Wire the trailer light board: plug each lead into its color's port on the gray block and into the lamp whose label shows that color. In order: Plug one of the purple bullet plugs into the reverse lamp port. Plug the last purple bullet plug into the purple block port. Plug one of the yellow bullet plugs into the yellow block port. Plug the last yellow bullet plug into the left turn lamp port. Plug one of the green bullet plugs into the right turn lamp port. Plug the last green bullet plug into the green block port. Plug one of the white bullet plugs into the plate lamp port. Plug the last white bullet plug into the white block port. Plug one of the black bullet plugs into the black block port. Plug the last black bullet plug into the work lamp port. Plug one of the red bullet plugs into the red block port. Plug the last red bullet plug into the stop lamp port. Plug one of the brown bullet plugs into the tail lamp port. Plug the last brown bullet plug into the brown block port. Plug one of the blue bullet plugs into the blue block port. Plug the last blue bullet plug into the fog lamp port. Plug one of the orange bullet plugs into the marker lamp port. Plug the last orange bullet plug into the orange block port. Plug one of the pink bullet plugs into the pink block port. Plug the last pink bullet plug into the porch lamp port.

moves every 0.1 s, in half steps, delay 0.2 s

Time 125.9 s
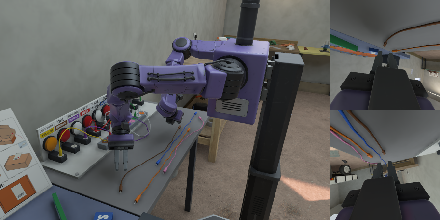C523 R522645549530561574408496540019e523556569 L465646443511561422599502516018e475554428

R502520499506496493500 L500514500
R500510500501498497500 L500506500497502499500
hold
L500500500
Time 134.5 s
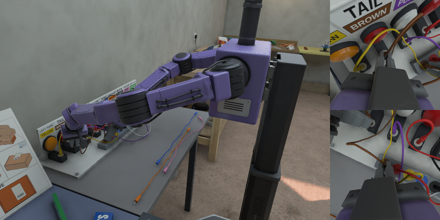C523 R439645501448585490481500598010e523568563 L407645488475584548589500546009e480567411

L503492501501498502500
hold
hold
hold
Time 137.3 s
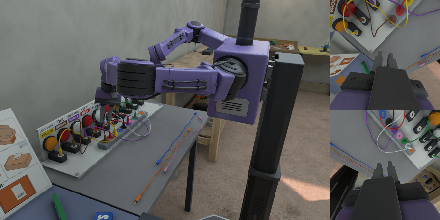C523 R492606540492598518447480582019e542533599 L449612478483598493597518514018e483542403

R603522595525484471500e551494543 L603520505464516497500
R601528596523484472500e551500538 L599524507465516498500
R599534597523484472500e551504538 L595530508465516498500
R599540595523484470500e548510535 L594536511465514498500
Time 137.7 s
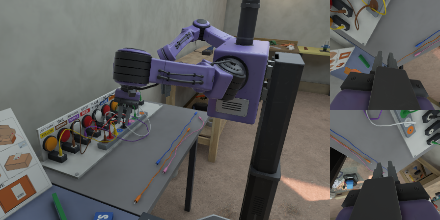C523 R509609556505595531436479574019e551532606 L466614479483595475598518501018e480538413

R598546593523484470500e545516534 L592542512465514498500
R595550592523484472500e542524531 L590548510465514498500
R592556589523484472500e536530527 L585552510465514498500
R590564588523484472500e530536523 L582558511465514498500
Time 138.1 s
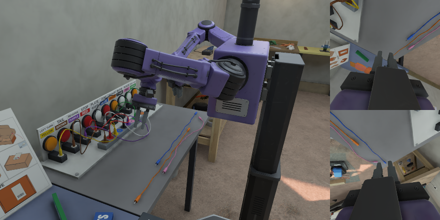C523 R525616572516588544426481565019e559535613 L482621481480588458598517489018e477536430

R584572583523482472500e522540519 L575562512467514498500
R580576580523482472500e514544514 L569568512467514498500
R572580571523484472500e498550507 L557570510466514496500
R560578561523484472500e482554498 L547568510467514498500
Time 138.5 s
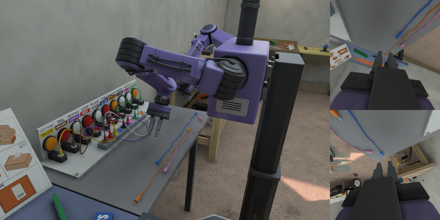C523 R540627587524578557418486555019e564541616 L495631483477578442597513478018e477540453

R546576547523484472500 L535564508467514498500
R533570535522482472500 L526558505467514498500
R522562524520484475500 L517550504469514497500
R514554514517486478500 L510540503471512498500
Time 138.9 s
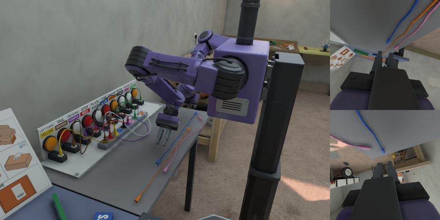C523 R548640596531565569411493545019e559550615 L502643484472565429595506468018e483551470

R507542508513490484500 L505530502480510499500
R503530503509494490500 L501520502487506501500
R502516499 L500512500
R501508497 L500506500
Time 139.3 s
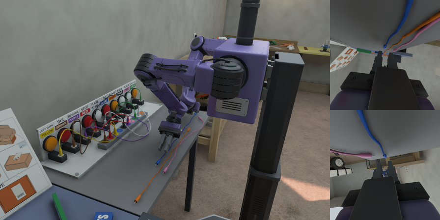C523 R550648598532555577408499539019e551556610 L503648485468555423593500462018e488557479

hold
hold
hold
R507500519e523504515 L491502482e486502482
R514504535e538504526 L484506465e480504469
